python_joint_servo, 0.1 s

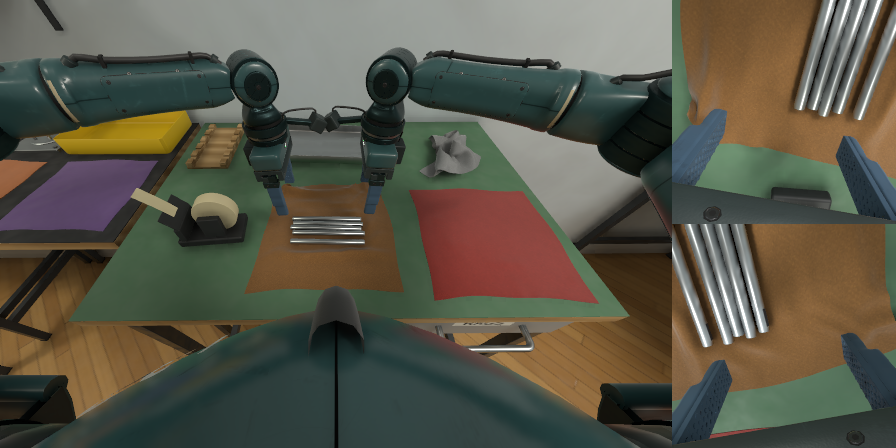R joints 95 25 -93 91 98 -87 -25, 475 -65 891, -3 7 -100, 100 0 -3, 87. L joints 100 32 -99 95 101 -82 -28, 472 103 890, -2 -7 -100, -100 0 2, 87. Torso joints 302. Base. Head 0 50. Camera 107 0 1225, 64 0 -77, 0 -100 0
right.servo_j([1.655, 0.440, -1.615, 1.582, 1.705, -1.514, -0.432])
right.gripper.move(0.087)
left.servo_j([1.741, 0.551, -1.731, 1.664, 1.757, -1.435, -0.485])
left.gripper.move(0.087)
torso.move(0.302)
base.move(0.000, 0.000, 0.000)
head.move(0.001, 0.872)

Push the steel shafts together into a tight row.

right.servo_j([1.667, 0.449, -1.619, 1.681, 1.698, -1.499, -0.344])
right.gripper.move(0.097)
left.servo_j([1.751, 0.563, -1.727, 1.761, 1.737, -1.421, -0.399])
left.gripper.move(0.096)
base.move(0.000, 0.000, -0.001)
head.move(0.003, 0.872)
